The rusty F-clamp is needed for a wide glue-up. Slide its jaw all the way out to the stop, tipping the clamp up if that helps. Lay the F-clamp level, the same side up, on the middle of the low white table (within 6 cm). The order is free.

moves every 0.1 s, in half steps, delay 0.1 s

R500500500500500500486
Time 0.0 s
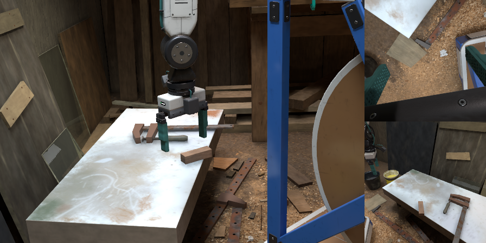C520 R495611528500600500578500563110

R503502514500498500500
R511508534500496498473
R517514562500494498500
R521518583500490498477
R524520597500488498500
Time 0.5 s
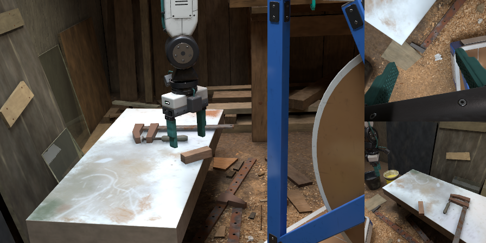C520 R497613538501600500575499566071

R529522600500488498486
R529524600499488496500
R527524598499488496500
R526524597497488497500
R528524596497486497500
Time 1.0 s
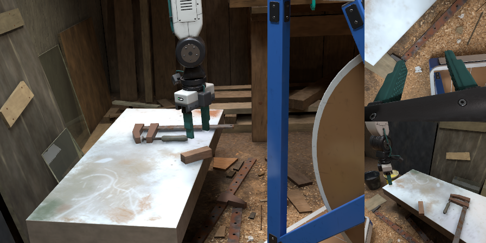C520 R505619566504600500567498575056

R524522589498486499500
R519522578496488499500
R514520571494488500500
R512522573492488502500
R511526576489486505500
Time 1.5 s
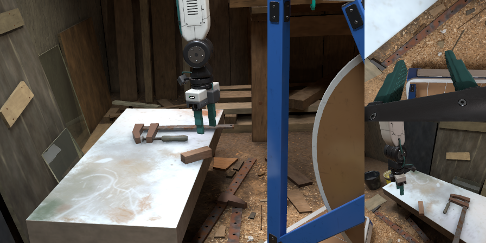C520 R511626589506600498557498582056

R505526579486486510500
R503526578485484514500
R500530589487480522500
R486536609491476529500
R475540622494474534500
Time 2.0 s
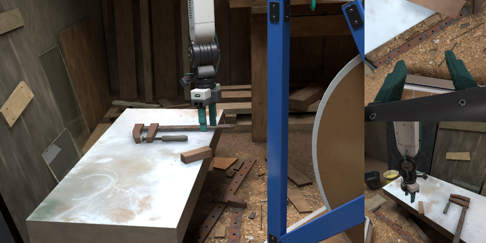C520 R512632606501600490547508588056

R466540628499472537500
R462534619505474538500
R462522596512480532500
R462516588517482529500
R464512585519484526500
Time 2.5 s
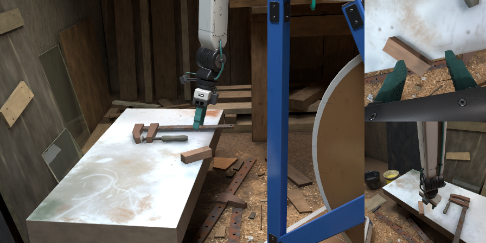C520 R504640634473596491523515596056

R467510581523484525500
R472508571522488521500
R480510561516492516500
R486508543511496512500
R492508527506498507500
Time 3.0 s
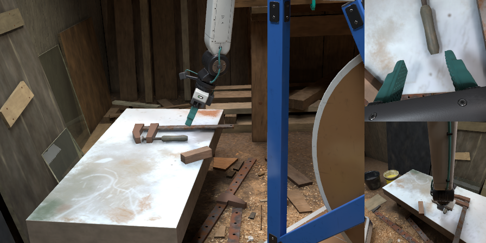C520 R496643654455589503510502599056

R496504516503500503500
hold
hold
R495516497502500500490
R491532498
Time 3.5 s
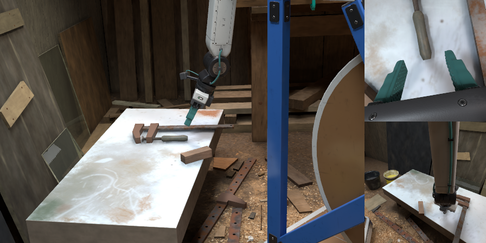C520 R496644657453588505510500599056

R483548498
R476556502500500502500
R478552501
R482540502
R486528501
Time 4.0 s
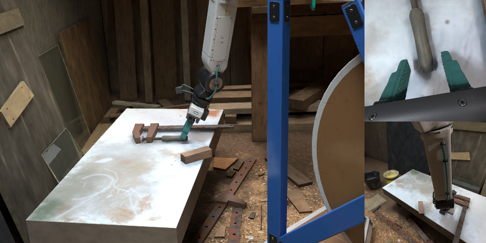C520 R490657657453588505510500599046

R490518502
hold
hold
R500500498500500500460
R500500498500500500460
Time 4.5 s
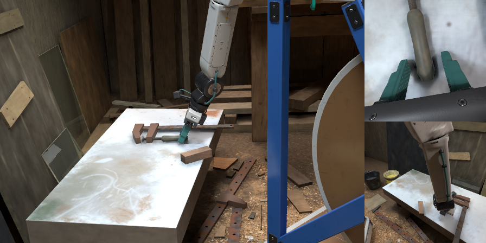C520 R489661657453588505510500599046

R500500500500500500460
hold
hold
hold
hold
R500500500500500500469
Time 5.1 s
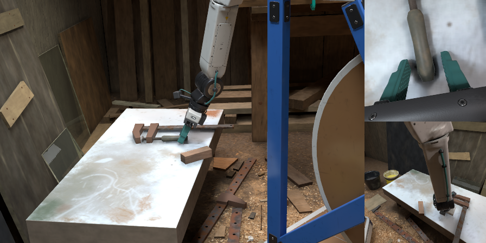C520 R489661657453588505510500599031

hold
hold
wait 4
R500492500500500494500
R500484500501500487500
R498472499501500481500
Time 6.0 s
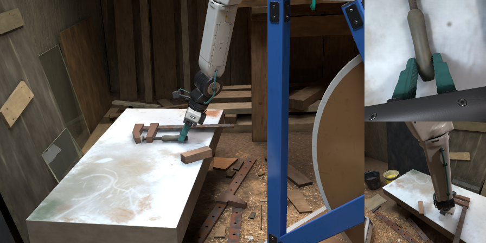C520 R489660657456589505510499599023

R496464499502500477500
R496464501502498477500
R495470503504498483500
R493474504503498487500
R490476502501500487500
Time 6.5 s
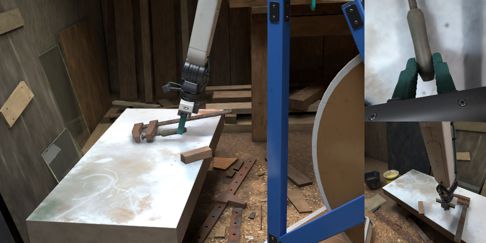C520 R488653657474596507509495599023

R488476503501498487500
R489474505503498487500
R484466504503496481500
R480456503504496474500
R475448506505494470500
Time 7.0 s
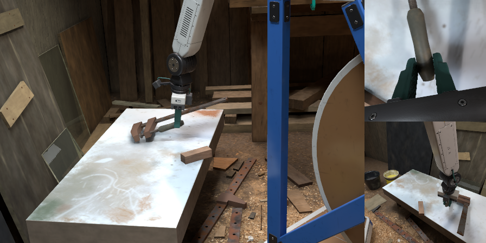C520 R486646657490599509508492599023

R472446505504494466500
R468446506504494466500
R466448504504494466500
R468450504504492468500
R474450502503492472500
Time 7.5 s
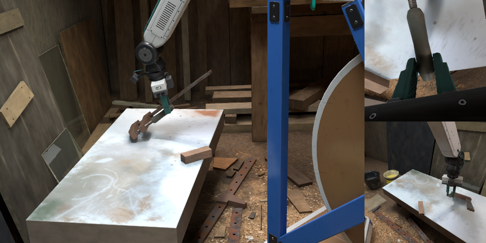C520 R478632658523597513500487599023

R484450502504492474500
R492450500503492479500
R501446498504494484500
R514446497504494491500
R526448498505492495500
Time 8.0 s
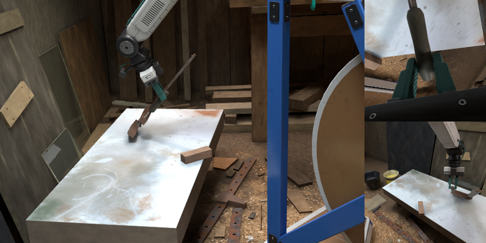C520 R477619659541589519490484598023

R536446495503492497500
R544440495503492497500
R550436494503492495500
R554432493
R556430492499498496500
